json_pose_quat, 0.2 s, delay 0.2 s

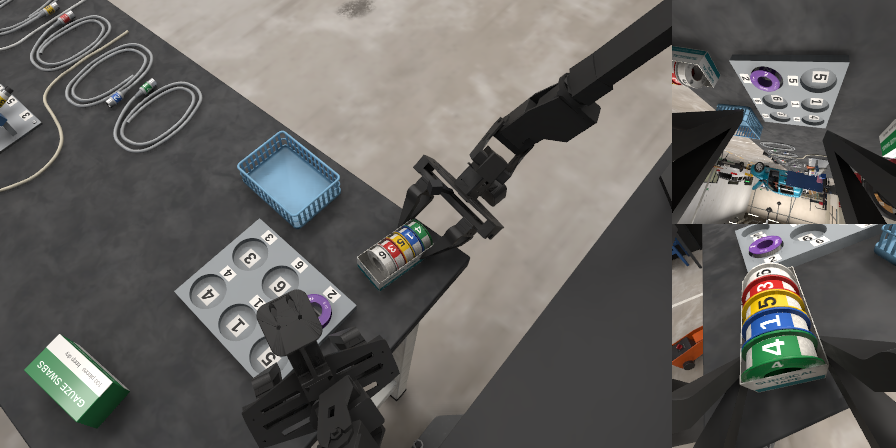R 375 -120 818, 17 78 -60, 98 -20 1, 52. L 348 124 930, 62 -25 -74, 36 93 -1, 66. Camera 182 192 1512, 38 -32 -87, -73 -68 -7
{"right": {"position": [0.375, -0.120, 0.818], "rotation": [0.276, -0.692, -0.568, -0.350], "gripper": 0.052}, "left": {"position": [0.348, 0.124, 0.930], "rotation": [0.352, 0.168, 0.918, -0.070], "gripper": 0.066}}

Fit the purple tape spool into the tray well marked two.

{"right": {"position": [0.374, -0.120, 0.817], "rotation": [0.277, -0.692, -0.569, -0.348], "gripper": 0.066}, "left": {"rotation": [0.351, 0.167, 0.919, -0.071]}}
